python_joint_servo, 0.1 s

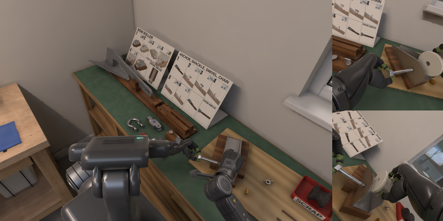R joints 50 21 -65 118 -9 -78 49, 507 7 157, 60 1 -80, 75 35 57, 28, tips 15 17 124, 15 75 125, 6 45 63, -10 43 56, -22 42 51. L joints 12 39 -23 125 23 -56 85, 470 145 86, 31 -70 -65, -91 -41 1, 9, tips 15 -30 124, 15 -64 126, 7 -45 63, -10 -43 56, -22 -42 51. Torso joints 297. Base. Camera -58 -176 941, 51 52 -69, 72 -69 1
right.servo_j([0.865, 0.368, -1.131, 2.067, -0.156, -1.358, 0.863])
right.gripper.move(0.028)
right.move_thumb(0.015, 0.017, 0.124)
right.move_index(0.015, 0.075, 0.125)
right.move_middle(0.006, 0.045, 0.063)
right.move_ring(-0.010, 0.043, 0.056)
right.move_little(-0.022, 0.042, 0.051)
left.servo_j([0.208, 0.673, -0.396, 2.177, 0.404, -0.983, 1.482])
left.gripper.move(0.009)
left.move_thumb(0.015, -0.030, 0.124)
left.move_index(0.015, -0.064, 0.126)
left.move_middle(0.007, -0.045, 0.063)
left.move_ring(-0.010, -0.043, 0.056)
left.move_little(-0.022, -0.042, 0.051)
torso.move(0.297)
base.move(0.000, 0.000, 0.000)

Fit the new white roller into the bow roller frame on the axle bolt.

right.servo_j([0.845, 0.369, -1.155, 2.029, -0.191, -1.315, 0.891])
right.gripper.move(0.013)
right.move_thumb(0.017, 0.038, 0.120)
right.move_index(0.018, 0.056, 0.121)
right.move_middle(0.006, 0.044, 0.064)
right.move_little(-0.021, 0.041, 0.051)
left.gripper.move(0.000)
left.move_thumb(0.016, -0.045, 0.120)
left.move_index(0.017, -0.051, 0.122)
left.move_ring(-0.011, -0.044, 0.055)
